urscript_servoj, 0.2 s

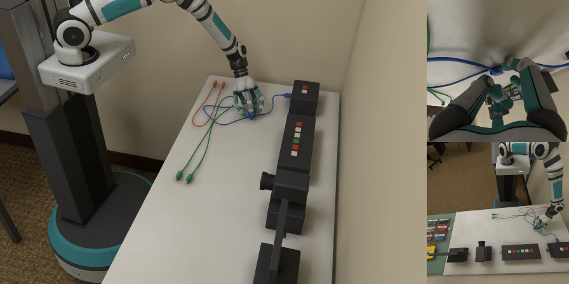R joints -41 65 79 127 -45 -69, 629 302 25, 43 -38 -82, 75 -36 56, 49, tips 0 28 100, 23 -7 146, 20 28 147, -20 28 147, -26 -8 147. Torso joints 757. Base. Camera 978 -991 1012, -28 70 -66, 93 37 0
servoj([-0.7111, 1.1395, 1.3712, 2.2087, -0.7882, -1.1956])
rq_move(176)
set_thumb([0.000, 0.028, 0.100])
set_index([0.023, -0.007, 0.146])
set_middle([0.020, 0.028, 0.147])
set_ring([-0.020, 0.028, 0.147])
set_little([-0.026, -0.008, 0.147])
set_torso([0.757])
set_base([0.000, 0.000, 0.0000])

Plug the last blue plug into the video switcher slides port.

servoj([-0.7050, 1.1189, 1.4067, 2.2165, -0.7389, -1.1299])
set_middle([0.020, 0.028, 0.146])
set_little([-0.026, -0.008, 0.146])
set_base([0.000, 0.000, -0.0001])
